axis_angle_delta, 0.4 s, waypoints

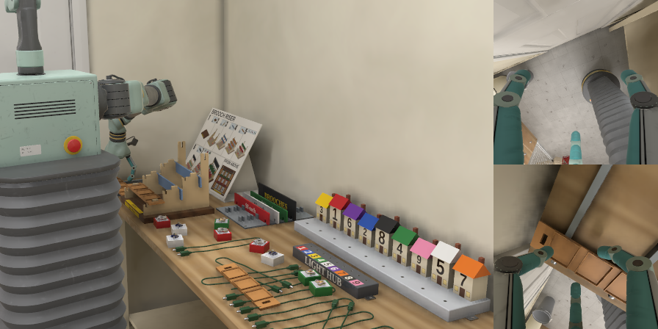R 585 -466 38, 19 -3 -98, -97 16 -19, 76, tips 0 -47 146, 40 23 146, -40 23 146. L 615 69 339, 0 0 -100, 0 -100 0, 142, tips 0 82 147, 71 -41 147, -71 -41 147. Base. Camera -1587 496 666, 79 -57 -24, -58 -81 1

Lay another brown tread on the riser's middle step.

right position: 0.0 0.1 -1.8; rotation: 0.10 -0.98 0.19 0.3; gripper: 7.7; thumb: 0.0 0.0 0.0; index: 0.0 0.0 0.0; middle: 0.0 0.0 0.0
left position: 0.0 0.0 0.0; rotation: -0.57 0.82 0.07 0.1
base: 0.0 0.0 0.0
